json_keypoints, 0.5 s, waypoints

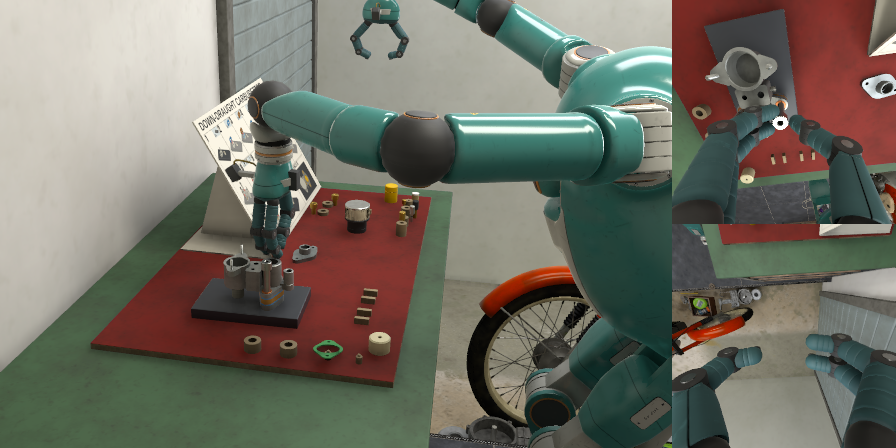R 540 -526 297, 1 0 -100, 100 1 1, 42, tips 0 -30 129, 12 29 130, -12 29 130. L 600 211 116, -1 -1 -100, -19 -98 1, 13, tips 0 14 146, 12 -13 147, -12 -18 148. Base. Camera 303 1259 610, 17 -91 -39, -98 -19 2
{"right": {"points": [539.0, -525.9, 417.2, 508.7, -526.5, 297.0, 571.1, -525.9, 297.5], "thumb": [0.0, -30.4, 129.0], "index": [11.5, 29.0, 130.3], "middle": [-11.5, 29.4, 130.4]}, "left": {"points": [601.4, 212.4, 235.6, 596.9, 194.8, 115.9, 603.2, 227.0, 115.4], "thumb": [0.0, 14.5, 145.6], "index": [11.5, -13.2, 146.8], "middle": [-11.5, -17.6, 147.6]}, "base": [0.0, 0.0, 0.000]}

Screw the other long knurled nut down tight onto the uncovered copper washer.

{"right": {"points": [539.0, -525.7, 417.4, 508.9, -526.3, 297.2, 570.9, -525.7, 297.6], "thumb": [0.0, -30.0, 129.0], "index": [11.5, 28.9, 130.4], "middle": [-11.5, 29.1, 130.3]}, "left": {"points": [604.5, 213.8, 237.9, 598.5, 192.1, 118.1, 609.6, 233.9, 117.8], "thumb": [0.0, 19.5, 145.6], "index": [11.5, -18.9, 145.8], "middle": [-11.5, -20.9, 146.9]}, "base": [-0.2, 0.0, 0.000]}
